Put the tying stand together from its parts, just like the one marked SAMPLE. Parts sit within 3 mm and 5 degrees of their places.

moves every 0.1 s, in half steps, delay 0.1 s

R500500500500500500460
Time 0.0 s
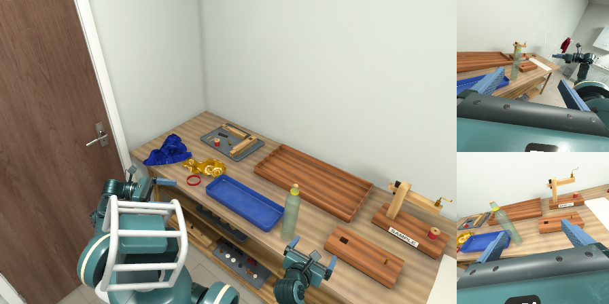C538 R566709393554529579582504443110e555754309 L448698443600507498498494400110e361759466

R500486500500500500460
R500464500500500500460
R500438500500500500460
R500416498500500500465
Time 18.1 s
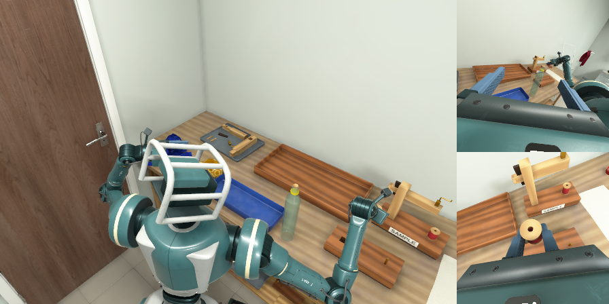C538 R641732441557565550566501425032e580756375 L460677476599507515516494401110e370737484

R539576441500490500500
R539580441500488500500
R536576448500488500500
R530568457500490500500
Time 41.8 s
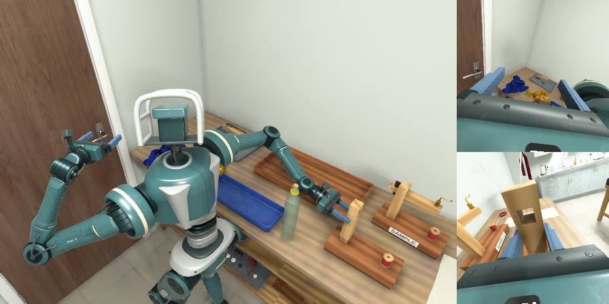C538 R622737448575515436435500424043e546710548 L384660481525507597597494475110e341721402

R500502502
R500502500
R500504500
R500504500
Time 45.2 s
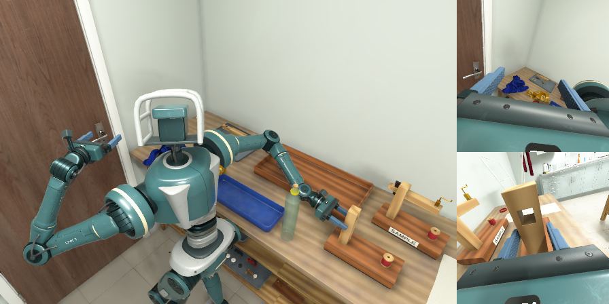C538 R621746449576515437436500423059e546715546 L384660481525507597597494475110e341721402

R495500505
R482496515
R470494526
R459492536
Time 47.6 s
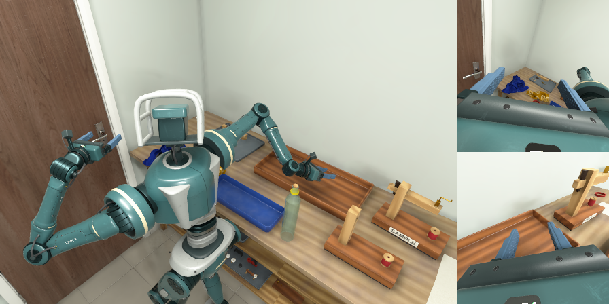C538 R619742524590532528536477410059e534688563 L384660481525507597597494475110e341721402

R510508559492466508500
R507504555494466509500
R506502546497470505500
R505502534497478503500
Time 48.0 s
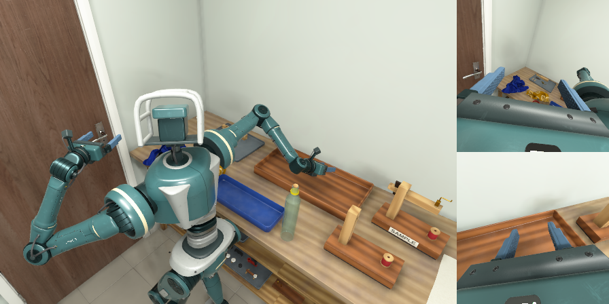C538 R621743535580539546557475422059e534689563 L384660481525507597597494475110e341721402

R502502519497486503500
R500500508
hold
hold
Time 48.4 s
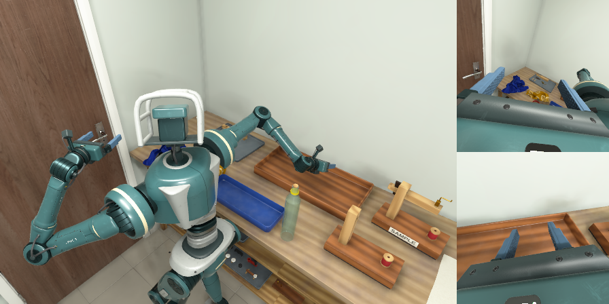C538 R621744540573542554566475429059e535691562 L384660481525507597597494475110e341721402

hold
B503500500
B511500499
B523499499
B536499498
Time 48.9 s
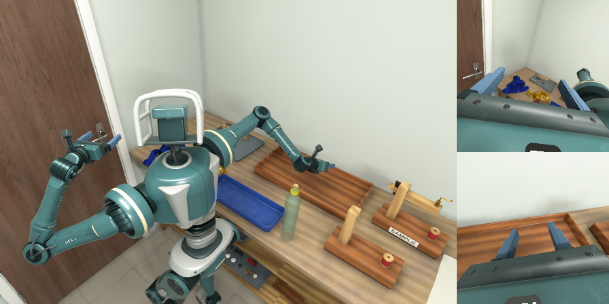C538 R619744541573542554566475429059e532691565 L382660483525507597597494475110e338721405

B546499498
B554499497
B560499497
B563498497
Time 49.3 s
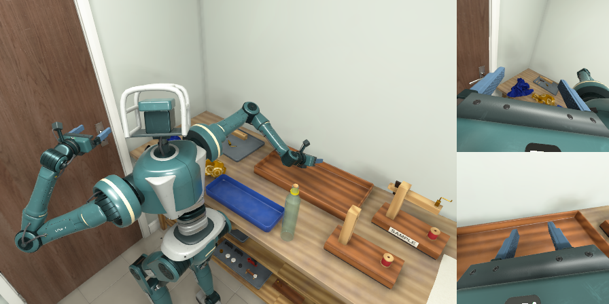C538 R604744554574542553565475429059e516691579 L366660497526507596596494474110e320721421

B564498497
B562498497
B558499497
B552499498
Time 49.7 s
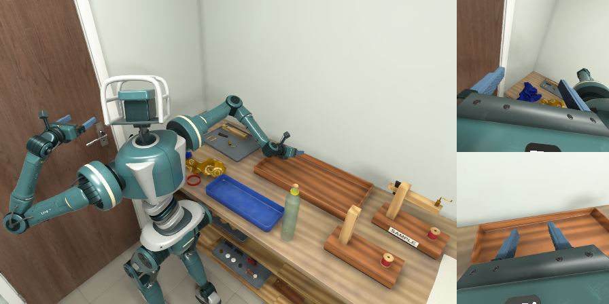C538 R584744571574542552565475428059e496691596 L346660516527507596596494473110e299721440

B543499498
B533499498
B521499499
B509500500
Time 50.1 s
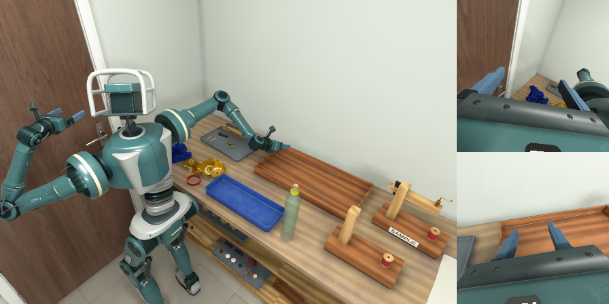C538 R571744582575542552564475428059e485691606 L332661529528507596596493473110e288721451

hold
hold
hold
hold
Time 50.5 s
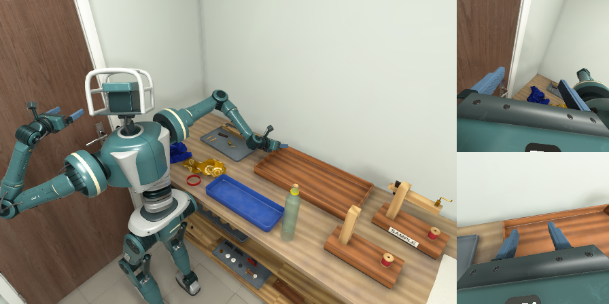C538 R571744582575542552564475428059e485691606 L332660529528507596596494473110e287721451

hold
hold
R494502511498492502500
R485504523497484503500
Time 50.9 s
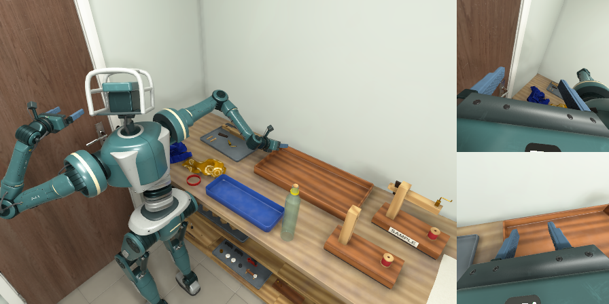C538 R571744582575542552564475428059e485691606 L332660529527507596596494473110e287721451

R478508536497476503500
R469512547495470505500
R463514555492466507500
R460514563492464507500
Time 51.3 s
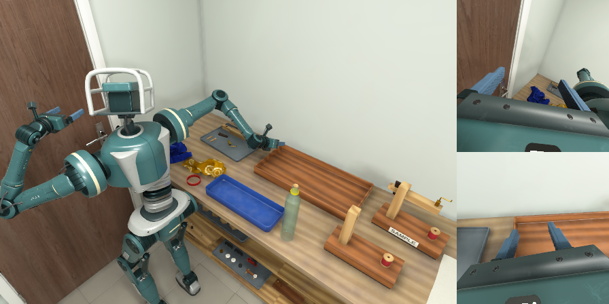C538 R565746591562546564578475443059e484689607 L332660529527507596596494473110e287721451

R457516566492462507500
R452518569492462507500
R450520571494464507500
R449520575494464507500
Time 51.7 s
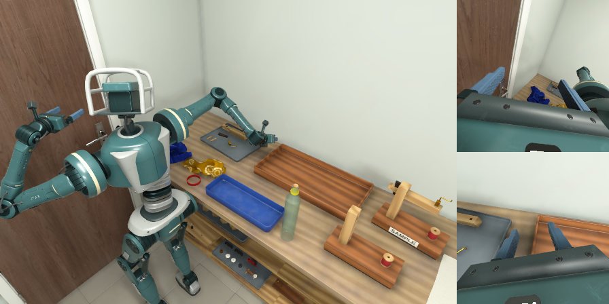C538 R555750606540553575592476468059e482686608 L332660529527507596596494473110e287721451

R447520576492464507500
R447520576492464507500
R447522576492464508500
R445524576492462508500
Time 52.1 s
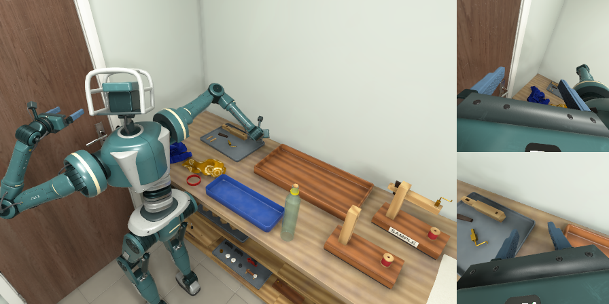C538 R543754622516559579598480495059e479681610 L332660529527507596596494473110e287721451

R445524574494462507500
R445524574494464507500
R447524572492464507500
R448524571492464507500
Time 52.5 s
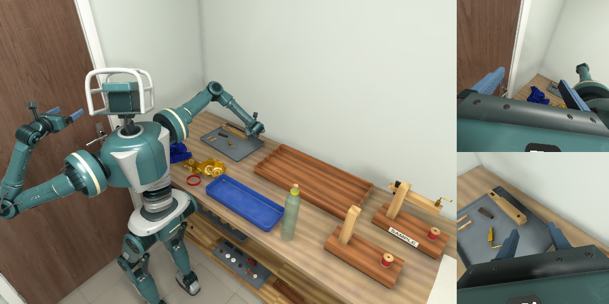C538 R531760638491563577596486523059e478680611 L332660529527507596596494473110e287721451

R449524567492464507500
R451526565492464507500
R454526562494464507500
R455524556494464507500
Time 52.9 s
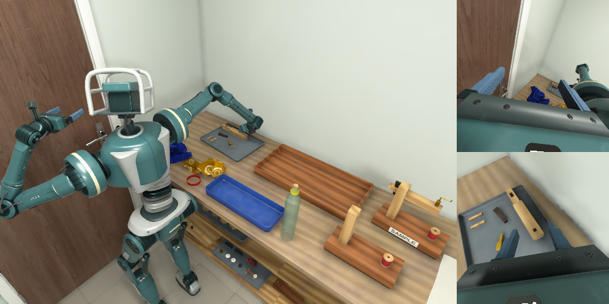C538 R520766653467566567586492550059e479684610 L332660529527507596596494473110e287721451

R458524550494466507500
R464524543495468505500
R472518533495476503500
R483510521497484503500
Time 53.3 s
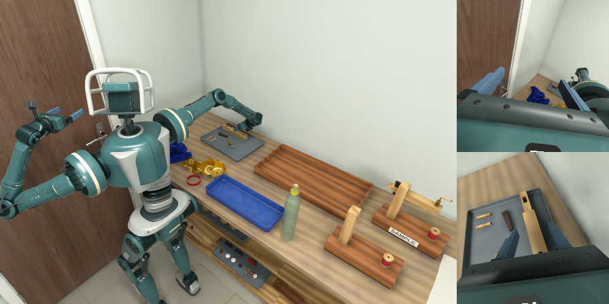C538 R511771663449568553571499570059e483692608 L332660529528507596596494473110e287721451

R490504510500490502500
R495504505
hold
R500500500500500500500
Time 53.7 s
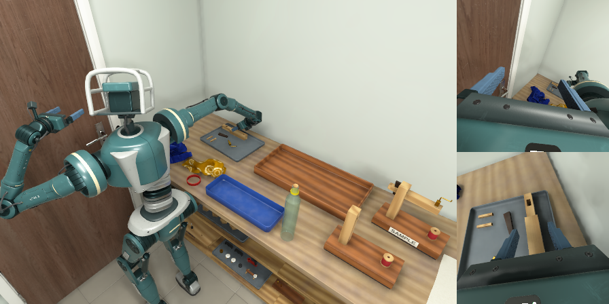C538 R509772665445567549567500574059e485695607 L332660529527507596596494473110e287721451

hold
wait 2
R498512502500500500494
R496524501
R493532503498500498500
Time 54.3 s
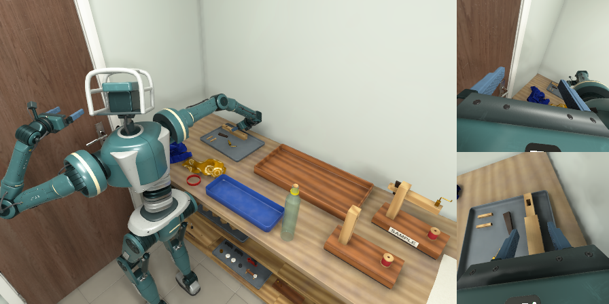C538 R509774665445568549567500574053e485696606 L332660529527507596596494473110e287721451

R493530503
R495522503
R500516502
R500508500
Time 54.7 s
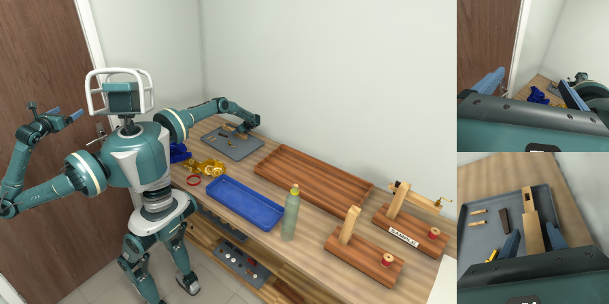C538 R508780666446568549567500574053e486700605 L332660529527507596596494473110e287721451

hold
hold
hold
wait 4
R500502500500500500460
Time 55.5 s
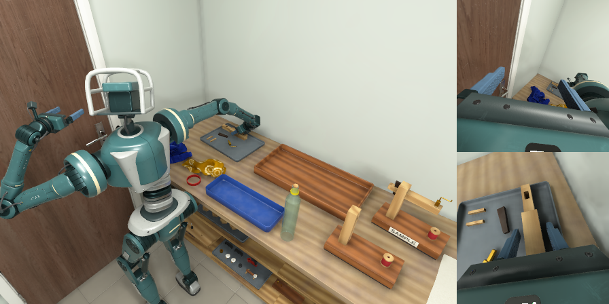C538 R508780666446568549567500574053e486700605 L332660529527507596596494473110e287721451

R500502500500500500460
R500500500500500500460
R500500502500500500460
R500500500500500500467
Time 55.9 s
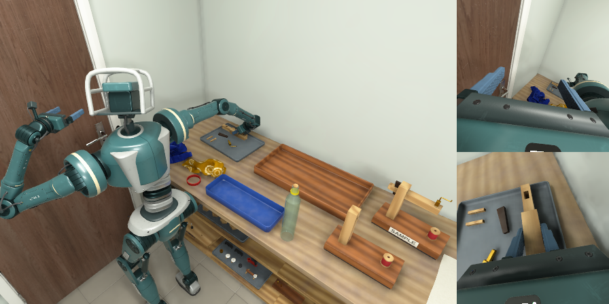C538 R508780666446569549567500574032e486700605 L332660529527507596596494473110e287721451

hold
hold
hold
R500488500
R502472500
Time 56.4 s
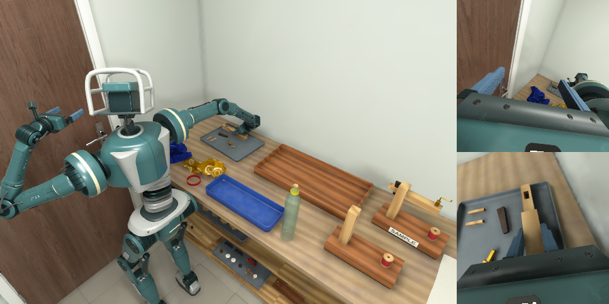C538 R508780666446568549567500574031e486699605 L332660529527507596596494473110e287721451

R502450500
R500434500
R500422500
R500414500
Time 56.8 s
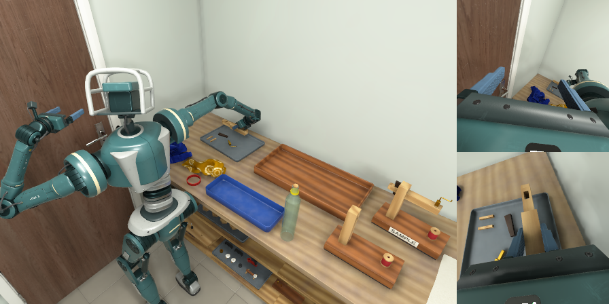C538 R508766666446569549567500574031e482689609 L332660529527507596596494473110e287721451

R502406500
R502404500
R502402500
R500402500502500500500
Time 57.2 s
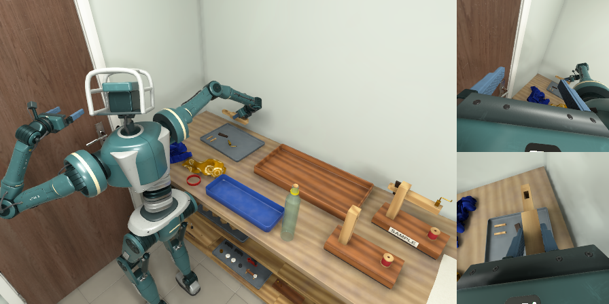C538 R509746666446569549567500574031e475677612 L332660529527507596596494473110e287721451

R500402500
R500404500
R502406500
R502410500
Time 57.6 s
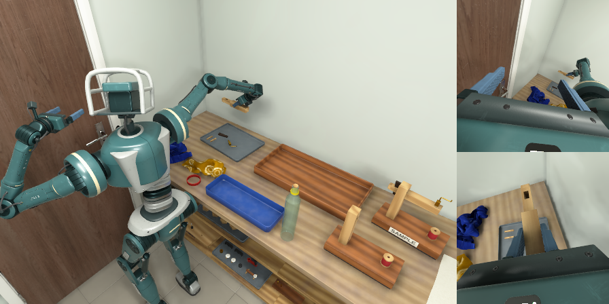C538 R508727666446569549567500574031e472670612 L332660529527507596596494473110e287721451

R500430500
R500448500
R500472500
hold
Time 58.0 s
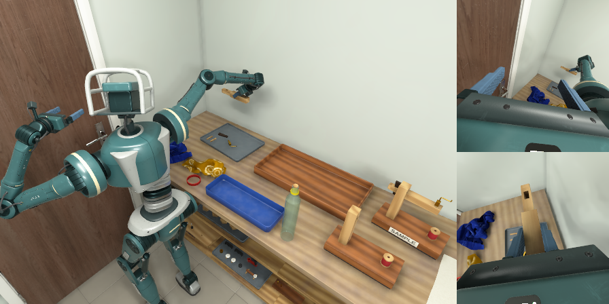C538 R508713666446569549567500574031e470664610 L332660529527507596596494473110e287721451

hold
hold
B498500499
B493500497
B486499493
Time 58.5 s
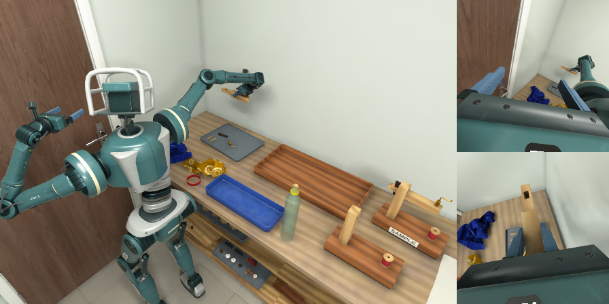C538 R510713665446569549567500574031e471664609 L333661529528507596596493473110e288721451

B478499489
B471499486
B464499483
B458499479
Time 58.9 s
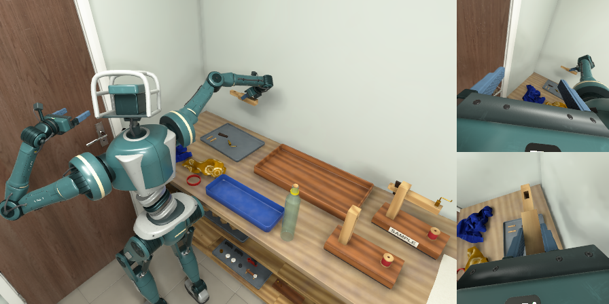C538 R523713655448569551570500572031e480664603 L342660525531507595595493469110e293721449

B452499476
B447499474
B442499472
B438499470
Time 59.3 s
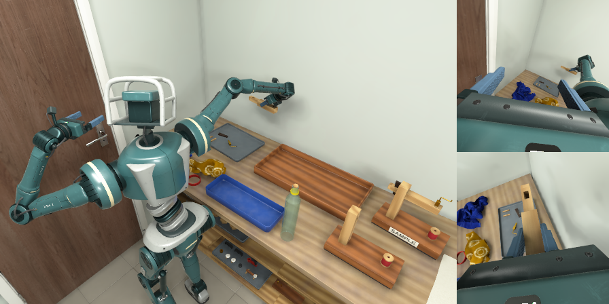C538 R555713628452569555576500566031e510664578 L363660514539507592592494461110e309721442

B435499468
B432500466
B431500465
B429499465
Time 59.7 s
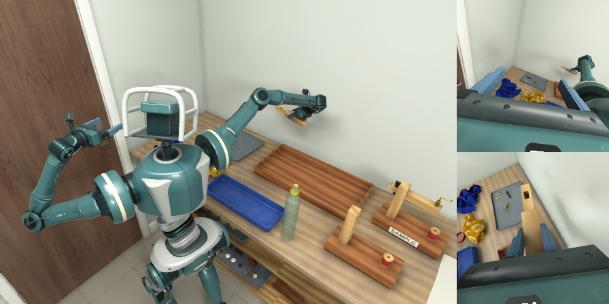C538 R590713593458568560582500557031e540664547 L388660499548507587588494452110e327721433

B429499466
B429499465
B430500465
B431499466
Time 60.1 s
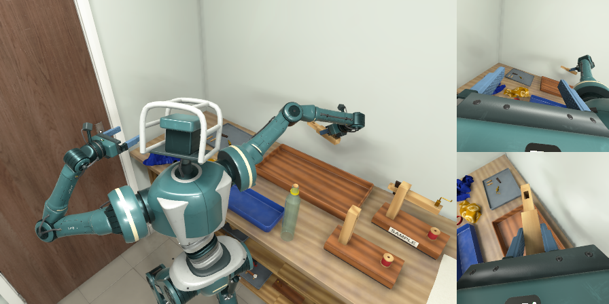C538 R623713552465568564587500548031e568664512 L411660480557507582582494443110e344721421

B435499468
R500500502 B438499469
B442499471
B448499474
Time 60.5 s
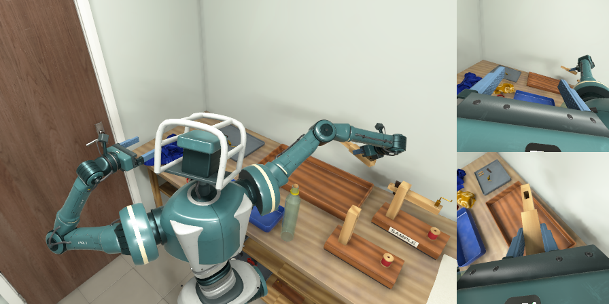C538 R648713513471568567592500540031e590664479 L431660462565507576576494436110e358721409

B453499477
B459499480
B465499483
B472499486
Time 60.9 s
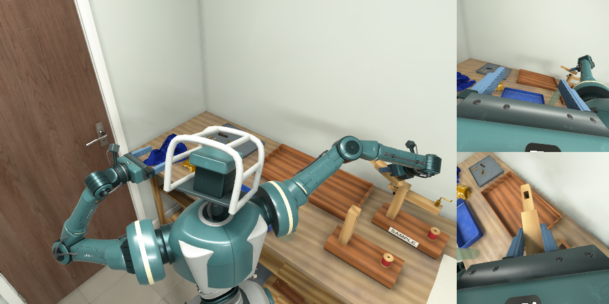C538 R663713486475568569594500534031e602664455 L443660448569507572572494431110e366721401

B479500489
B486500493
B493500497
hold
